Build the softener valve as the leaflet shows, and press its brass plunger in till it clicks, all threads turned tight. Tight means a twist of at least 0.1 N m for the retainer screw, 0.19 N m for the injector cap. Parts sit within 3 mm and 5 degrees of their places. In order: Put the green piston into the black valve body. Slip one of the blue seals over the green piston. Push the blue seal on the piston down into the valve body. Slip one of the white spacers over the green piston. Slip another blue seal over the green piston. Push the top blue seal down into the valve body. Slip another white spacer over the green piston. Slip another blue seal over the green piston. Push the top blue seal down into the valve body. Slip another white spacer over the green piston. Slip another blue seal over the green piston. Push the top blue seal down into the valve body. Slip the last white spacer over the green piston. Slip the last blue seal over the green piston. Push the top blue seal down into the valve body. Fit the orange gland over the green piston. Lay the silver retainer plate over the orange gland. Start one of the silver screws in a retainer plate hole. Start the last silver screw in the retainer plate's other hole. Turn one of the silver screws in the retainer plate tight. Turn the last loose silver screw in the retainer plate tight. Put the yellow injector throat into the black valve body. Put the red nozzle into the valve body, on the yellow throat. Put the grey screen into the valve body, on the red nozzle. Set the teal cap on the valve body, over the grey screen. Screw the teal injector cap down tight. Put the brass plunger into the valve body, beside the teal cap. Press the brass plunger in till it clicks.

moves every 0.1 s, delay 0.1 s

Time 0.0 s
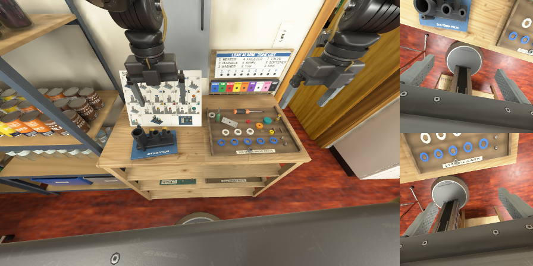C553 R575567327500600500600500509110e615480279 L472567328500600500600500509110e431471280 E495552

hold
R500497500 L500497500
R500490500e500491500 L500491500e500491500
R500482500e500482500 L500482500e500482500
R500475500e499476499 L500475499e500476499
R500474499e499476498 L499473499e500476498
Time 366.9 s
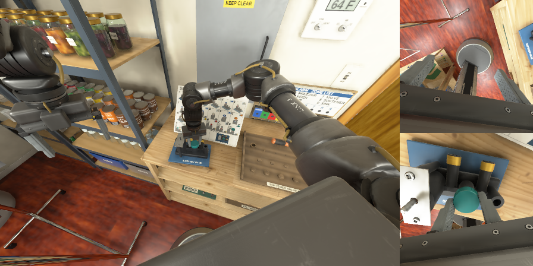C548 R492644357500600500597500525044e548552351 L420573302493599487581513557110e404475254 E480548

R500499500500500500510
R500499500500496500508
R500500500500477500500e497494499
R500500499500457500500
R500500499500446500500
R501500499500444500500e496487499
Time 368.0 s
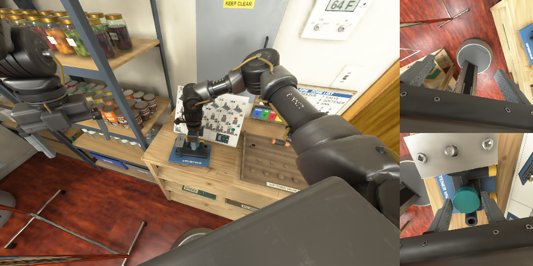C548 R492644357500600500500500600052e545544350 L420573302493599487581513557110e404475254 E480548

R500500499500444500500e493487497
R500500500500444500500e493490497
R500499500500443500500e498495499
R500500500500443500500e500500500
R500500501500443500500e500499500
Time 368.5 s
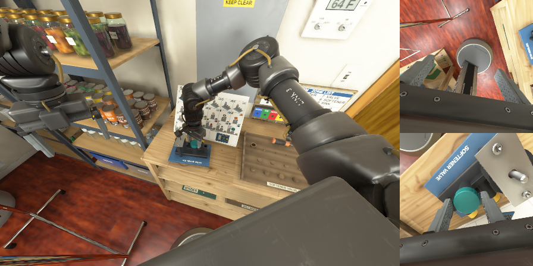C548 R492643357500600500415500553052e542538349 L420573302493599487581513557110e404475254 E480548

R501500500500444500500e500501500
R500499500501444500500
R500500500500443500500e500500500
R500499500500443500500e500500500
R500500500500443500500e503502501
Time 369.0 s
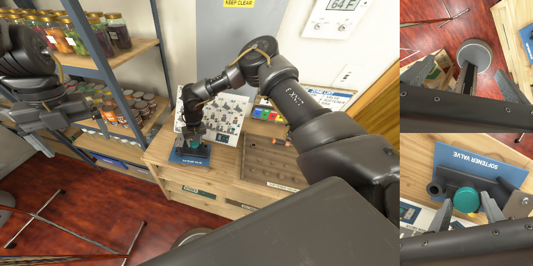C548 R492643357500600500410500456052e541538348 L420573302493599487581513557110e404475254 E480548

R500500500500443500500
R500500500500443500500e500500500
R500500500500443500500
R500500499500444500500e503503501
R500499500500447500500
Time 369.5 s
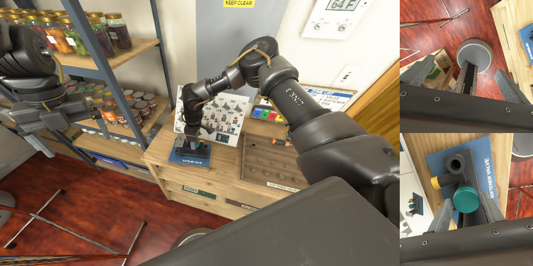C548 R492644357500600500491500400052e541537348 L420573302493599487581513557110e404475254 E480548

R501500500500466500500
R500500500500486500500
hold
R500500500500500500493
hold
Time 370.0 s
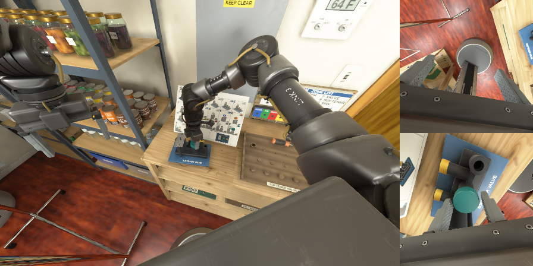C548 R492644357500600500541500409052e541537348 L420573302493599487581513557110e404475254 E480548

hold
R500500500500501500493
hold
hold
R500500500500503500500
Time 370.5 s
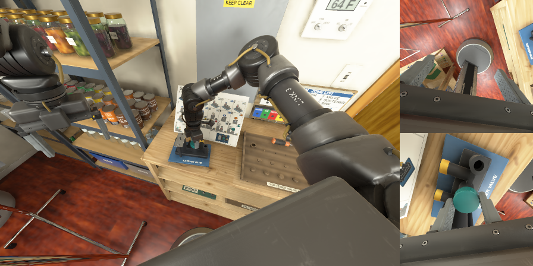C548 R492644358500600500540500408044e541537348 L420573302493599487581513557110e404475254 E480548

R500500499500522500500
R500500499500543500500
R500500500500555500500
R500500500500557501500
R500500500500557501500
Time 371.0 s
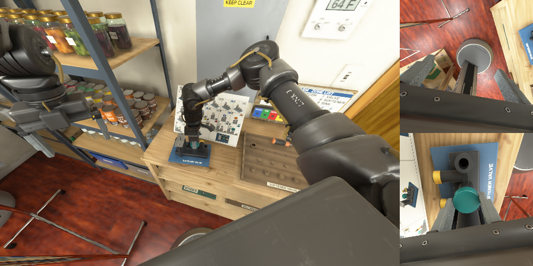C548 R492644357500600500491500400044e543541349 L420573302493599487581513557110e404475254 E480548

R500499500500557500500
R500499500500557500500
R500499500500556500500
R500499500500557500500e505509502
R500499500500557500500
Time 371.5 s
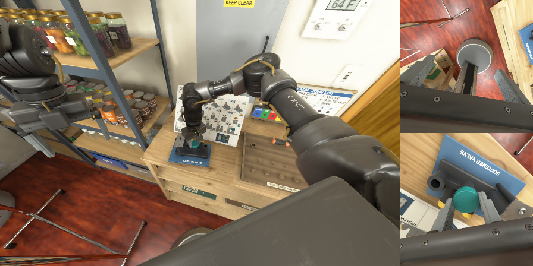C548 R492644357500600500411500455044e547548350 L420573302493599487581513557110e404475254 E480548

R500499500500557500500e502501501
R500499500500556500500
R500499500500557500500e500499500
R500499500500557500500e501497501
R500499500500557500500e501498501
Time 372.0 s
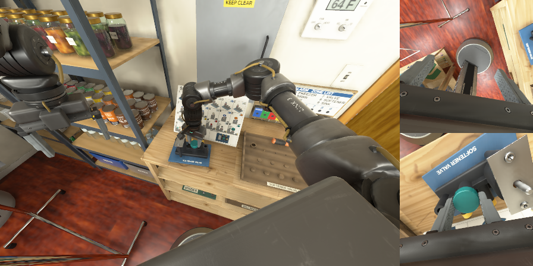C548 R492644357500600500415500553044e547550351 L420573302493599487581513557110e404475254 E480548

R500499500500557500500e500498500
R500499500500557500500
R500499500500557500500e500498500
R500499500500557500500
R500499500500557500500e500497500
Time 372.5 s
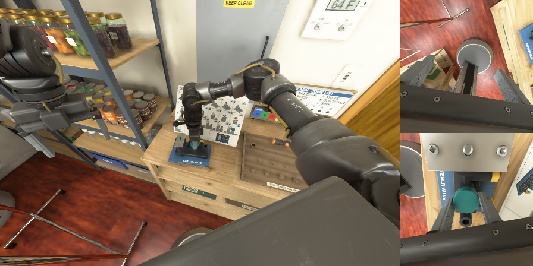C548 R492644357500600500500500600044e547550350 L420573302493599487581513557110e404475254 E480548

R500499500500557500500e500498500
R500498500500557500500
R500498500500557500500e503507501
R500498500500553500500
R500498499500534500500
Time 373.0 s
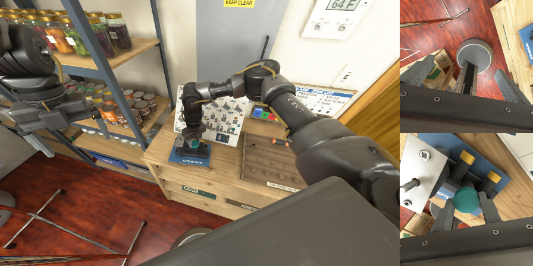C548 R492644357500600500585500553044e548552350 L420573302493599487581513557110e404475254 E480548

hold
R500498499500502500500
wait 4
R500497499
R500496499
hold
hold
R500497498500500500510
R500498498500497500508
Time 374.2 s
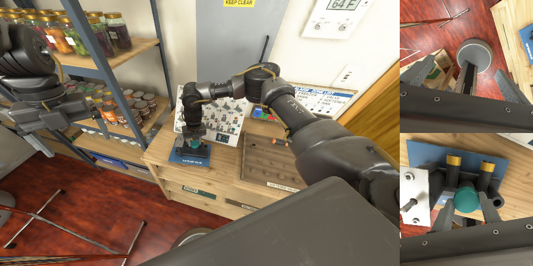C548 R492644357500600500597500525044e548553350 L420573302493599487581513557110e404475254 E480548

R500498498500478500500
R500498499500457500500e498489501
R500500499500445500500
R500501500500443500500
R501501500500444500500e496487499
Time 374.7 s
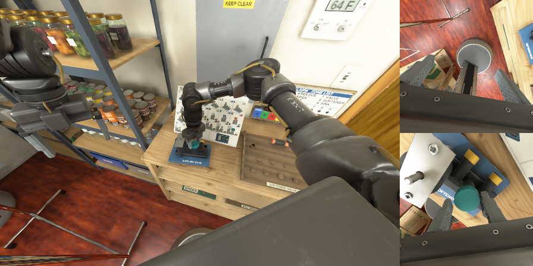C548 R492644357500600500565500576052e547551351 L420573302493599487581513557110e404475255 E480548

R501499500500444500500
R500499500500444500500
R500500499500444500500
R500500500500443500500
R500500500501443500500e492485497
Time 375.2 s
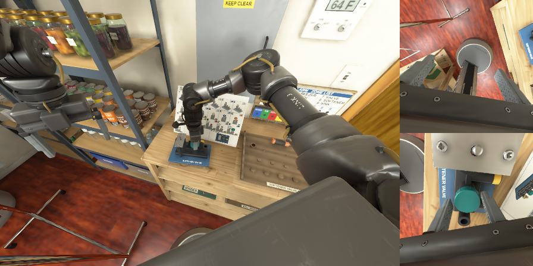C548 R492644357500600500470500596052e545545350 L420573302493599487581513557110e404475254 E480548

R500500500500444500500
R500499500500444500500
R500499500500443500500
R500500500500443500500e498496499
R500500500500443500500
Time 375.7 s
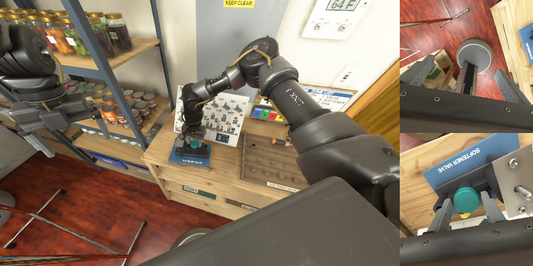C548 R492644357500600500403500525052e542538349 L420573302493599488581513557110e404475254 E480548

R500500500500444500500e500500500
R500499500500444500500e500500500
R501500500500444500500e503502501
R500499500500444500500
R500500500500444500500e500500500
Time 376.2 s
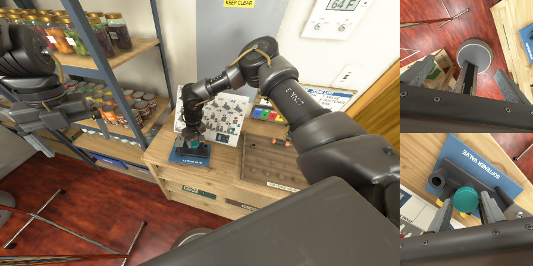C548 R492644357500600500427500431052e542538349 L420573302493599487581513557110e404475254 E480548

R500500500500444500500e500500500
R500500500500443500500e503503501
R500499500500443500500
R500500500500447500500e503502501
R500500500500466500500
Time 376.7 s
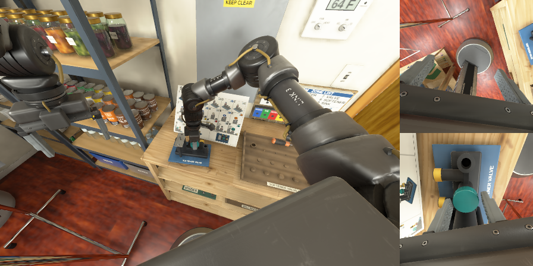C548 R492643357500600500519500402052e541538348 L420573302493599487581513557110e404475254 E480548

R501500499500487500500
R500500500
R500500500500500500493
hold
hold
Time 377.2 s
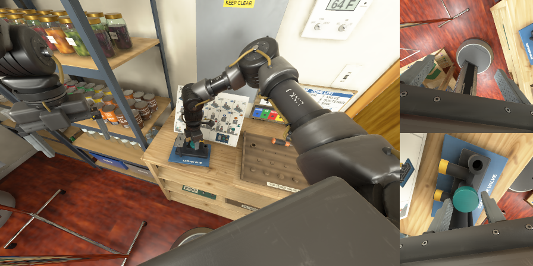C548 R492644357500600500539500408046e542538349 L420573302493599487581513557110e404475254 E480548

R500500499500500500493
hold
hold
R500500499500504500500
R500500499500523500493
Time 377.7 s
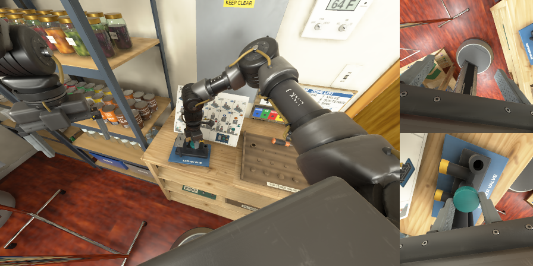C548 R492644357500600500539500408044e542538349 L420573302493599487581513557110e404475254 E480548

R500500499500543500504
R500500499500554501500
R500500499500557501500
R500499499500558500500
R500499498500558500500e503509501
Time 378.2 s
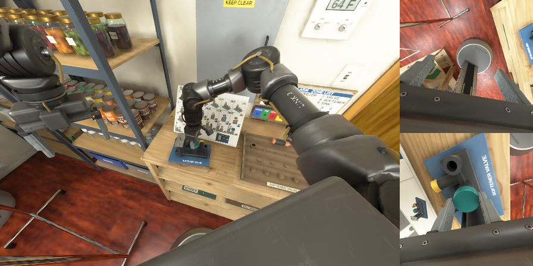C548 R492644357500600500461500408044e545543350 L420573302493599487581513557110e404475254 E480548

R500499498500558500500
R500499498500556500500
R500499498499556500500
R500499498500557500500e504510502
R500499498500557500500e500501500
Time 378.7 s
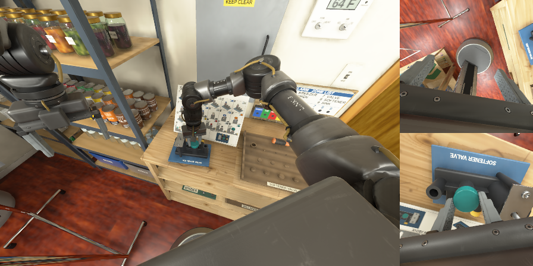C548 R492643357500600500401500485044e547549350 L420572302493599487581513557110e404475253 E480548

R500499498500557501500
R500499498500557501500e500498500
R500499498500557501500 Le501499500
R500499498500556501500e500497500 Le502503498
R500499498500557501500e501497500
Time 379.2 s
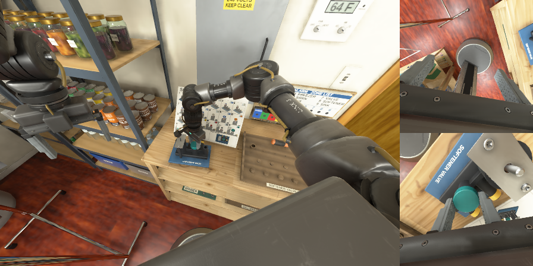C548 R492644357500600501436500577044e547551350 L420574302493599487581513557110e404474255 E480548

R500499498499556500500
R500499498500556500500e500500500
R499499499500557500500
R500499499500558500500e499497500
R500499499500558500504e499498500
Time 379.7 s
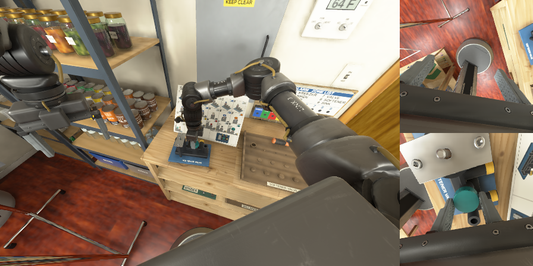C548 R492643357500600500530500595045e547550350 L420572302493599487581513557110e404475254 E480548

R500499498500558500500
R500499499500559501500
R500499499500555501500e505510501
R500500499500536500500
R500500499500515500500
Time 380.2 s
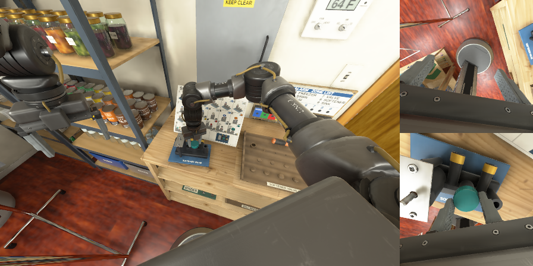C548 R492643357500600500595500530045e548553351 L420573302493599487581513557110e404474254 E480548

hold
R499500500500501500504
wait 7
R500500500500500500510
R500501500500497500508
R500501500500481500500
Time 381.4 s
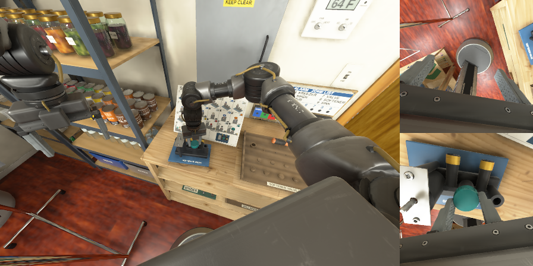C548 R492643357500600500597500524044e548553351 L420572302493599487581513557110e404475254 E480548

R500501500500463500500
R500500500500453500500e498490500
R500499500500451500500
R500499499500451500500
R500500500500451500500e496489499
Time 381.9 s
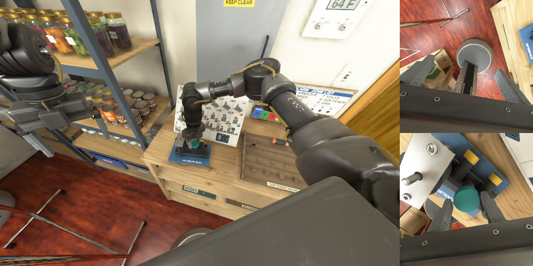C548 R492643357500600500566500575052e547550351 L420572302493599487581513557110e404474254 E480548

R500500500500451500500
R500500500500451500500
R500500500500451500500e494489498
R501500500500451500500
R500499500500451500500
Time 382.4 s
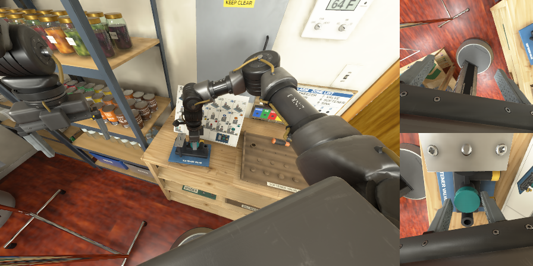C548 R492644357500600500484500599052e545545350 L420573302493599487581513557110e404475254 E480548

R500499499500455500500
R500499500500471500500
R501500500500489500500
hold
R500500500500500500493
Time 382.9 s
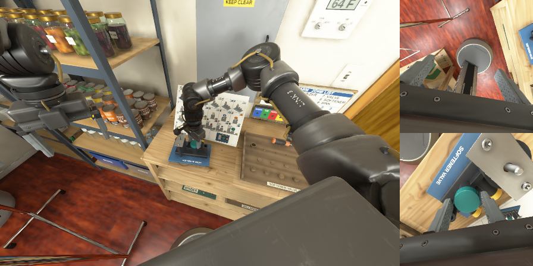C548 R492643357500600500430500572052e544541349 L420572302493599487581513557110e404474254 E480548

hold
R500500500500500500493
R500500499500500500493
hold
R500500499500500500493
R500500499500504500504
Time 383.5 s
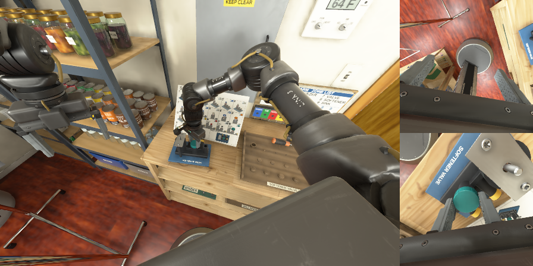C548 R492643357500600500430500572044e544541349 L420572302493599487581513557110e404474254 E480548

R500500499500524500500e502504501
R501500499500545500500
R501500500500557500500e505512502
R502500500500560499504
R502500499500561500500e504512501
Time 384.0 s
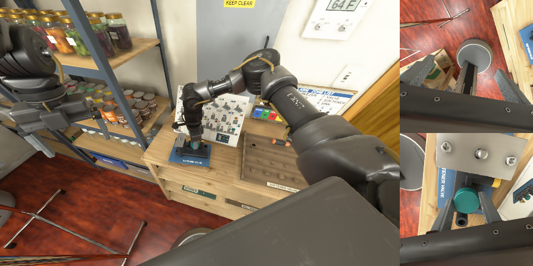C548 R492644357500600500484500599044e546545350 L420573302494599487581513557110e404475254 E480548

R502500499499561500500
R501500498499560500500
R501500498499561500500e503511501 Le500499500
R500500499500561500500
R500500499500556500500
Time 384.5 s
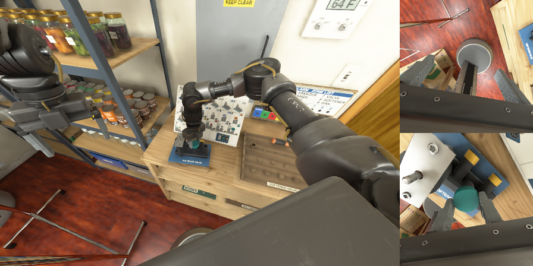C548 R492644357500600500578500563045e548550350 L420573302493599487581513557110e404475254 E480548

R499500500500537500500
hold
hold
R500500500500500500504
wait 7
R499502501
hold
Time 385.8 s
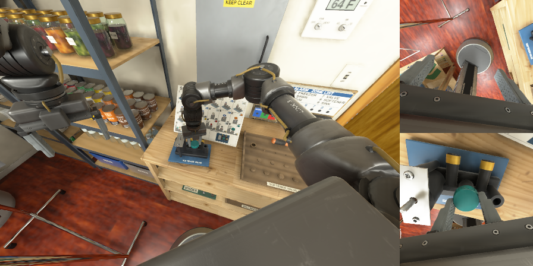C548 R492644357500600500597500525044e548554351 L420573302493599487581513557110e404475254 E480548

hold
hold
R499502501500500500510
R499502501501500501508
hold
R499502501500500500500
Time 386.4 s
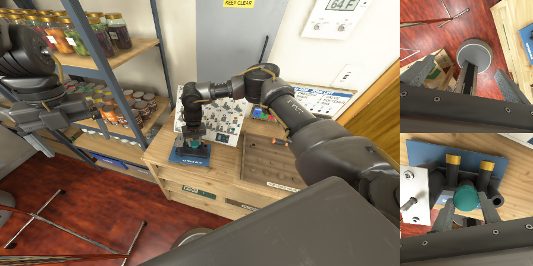C548 R492644357500600500597500525044e548554351 L420573302493599488581513557110e404475254 E480548

hold
hold
R501500500500498500500
R501500499500480500500
R500500500500458500500e497490501
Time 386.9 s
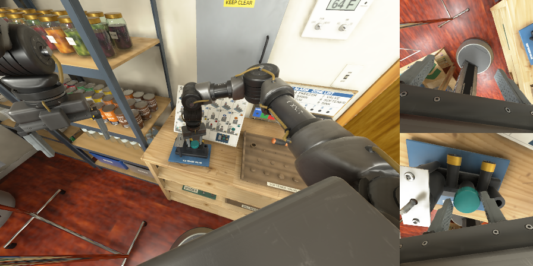C548 R492644357500600500596500528052e548554351 L420573302493599487581513557110e404475254 E480548

R500500500500445500500
R500499500500442500500
R500500500500442500500e498487500
R500499500500442500500
R500499499500442500500
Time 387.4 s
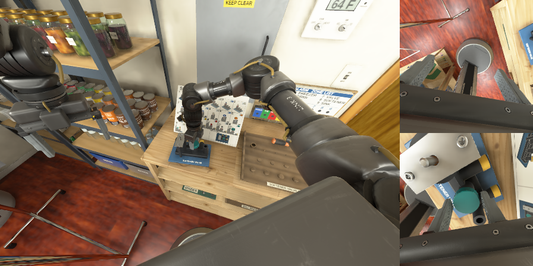C548 R492644357500600500531500595052e547549350 L420573302493599487581513557110e404475254 E480548

R500500500500442500500e494486498
R500500500500442500500
R500499500500444500500
R500499500500463500500
R500500500500485500500
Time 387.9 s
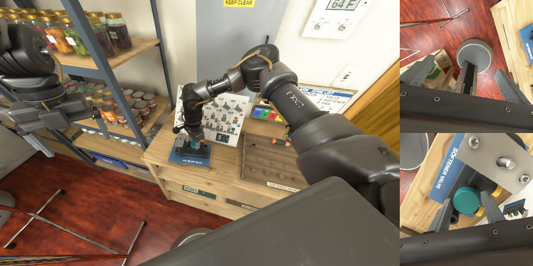C548 R492644357500600500436500577052e544542349 L420572302493599487581513557110e404475254 E480548

hold
R500500500500500500493
hold
hold
R500500500500500500493
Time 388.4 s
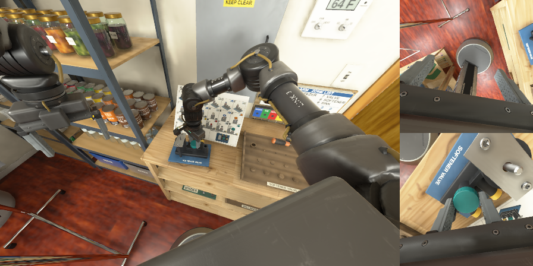C548 R492644357500600500432500573045e543541349 L420572302493599487581513557110e404474254 E480548

hold
R500500500500500500493
R500500500500503500504
R500500500500521500500
R500500500500543500500e505509502
R500500500500556500500
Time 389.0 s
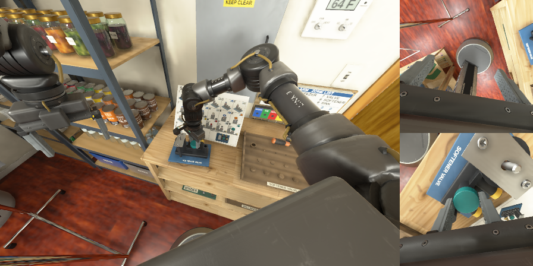C548 R492644357500600500439500579044e544542350 L420572302493599487581513557110e404475254 E480548

R500500500500560500504e506511502
R500500500500560500500
R499500500500561500500
R500500500500561500500e505512502
R500500500500560500500
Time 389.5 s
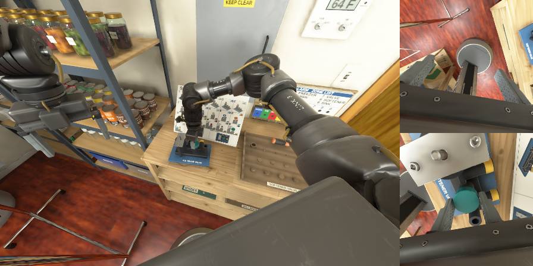C548 R492644358500600500536500593045e547549350 L420573302493599487581513557110e404475254 E480548

R501501499500560500500
R500501499500557500500e503510500
R500501499500539500500
R500500500500518500500
hold
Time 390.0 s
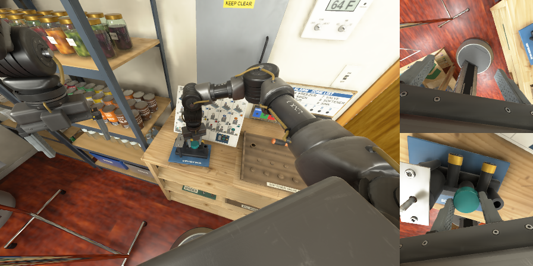C548 R492645357500600500596500527045e548554351 L420573302493599487581513557110e404475254 E480548

hold
R500500500500500500510
R500500500500500500508
hold
hold
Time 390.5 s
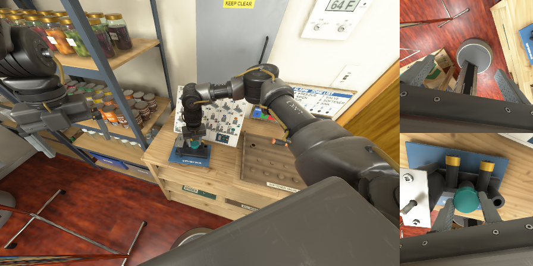C548 R492645358500600500597500523052e548554351 L420573302493599487581513557110e404475254 E480548

R500500499500498500500
R500500499500482500500
R500500500500464500500
R500500500500454500500
R500499500500451500500e498490500
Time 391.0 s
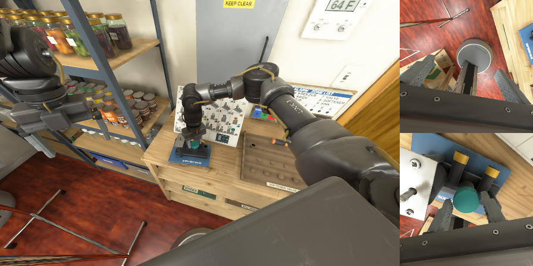C548 R492645357500600500585500553052e548553351 L420573302493599487581513557110e404475254 E480548

R500499500500451500500
R500500500500452500500e496489499
R500499500500452500500
R500500499500452500500
R500500500500452500500e496489499
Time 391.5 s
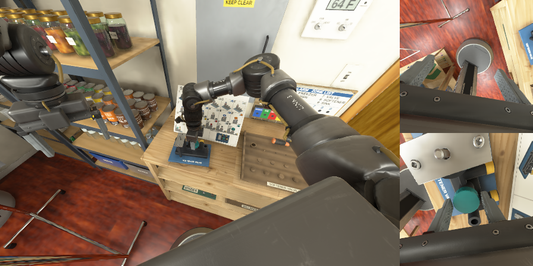C548 R492644357500600500513500599052e546547350 L420572302493599487581513557110e404475254 E480548

R500500500500451500500
R500499500500451500500
R500500500500453500500
R500500500500469500500
R500500500500487500500e498495499
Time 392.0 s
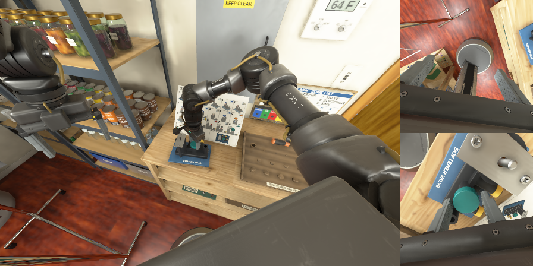C548 R492645357500600500435500576052e544543350 L420573302493599487581513557110e404475254 E480548

hold
R500499500500500500493
hold
hold
hold
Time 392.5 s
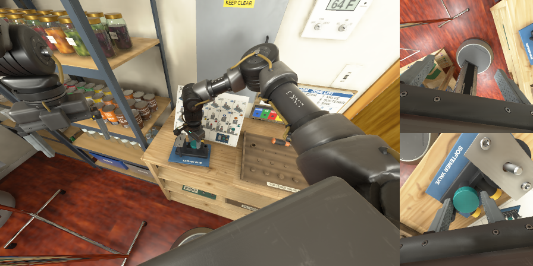C548 R492644357500600500431500572045e543541349 L420573302493599487581513557110e404475254 E480548

R500501500500500500493
hold
R500501500500503500493
R500501500500521500504
R500501500500543500500
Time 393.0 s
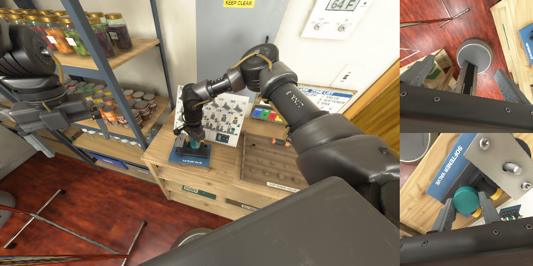C548 R492644358500600500434500575044e543542350 L420573302493599487581513557110e404475254 E480548

R500500500500557500500e506510502
R501500500500561500504
R500500500500560500500
R501500500500560500500
R501500500500560500500e504512500
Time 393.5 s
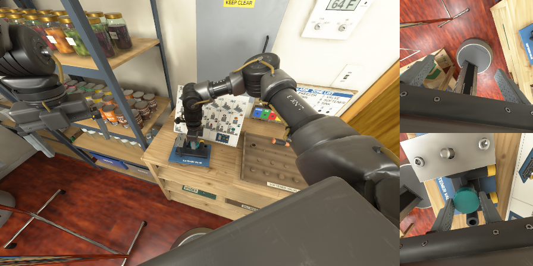C548 R492644357500600500525500597045e546547350 L420573302493599487581513557110e404475254 E480548

R500500500500560500500
R500500500500561500500
R500500500500558500500e502510501
R500500499500539500500
R500500500500517500500
